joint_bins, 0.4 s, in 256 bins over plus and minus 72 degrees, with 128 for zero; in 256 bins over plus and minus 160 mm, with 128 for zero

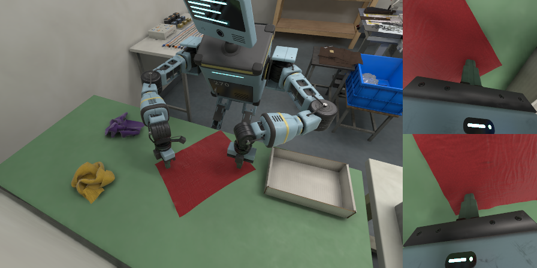R joints 124 15 -98 60 91 -78 -102, 669 -113 15, 13 2 -99, 54 84 9, 0. L joints 120 38 -92 96 88 -88 -120, 545 193 13, 0 1 -100, -3 100 1, 0. Torso joints 332. Base. Camera 1038 264 751, -60 -31 -73, -41 91 -5

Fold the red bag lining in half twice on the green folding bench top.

126 126 128 127 118 142 102 1 127 127 128 148 126 128 179 0 130 128 128 128
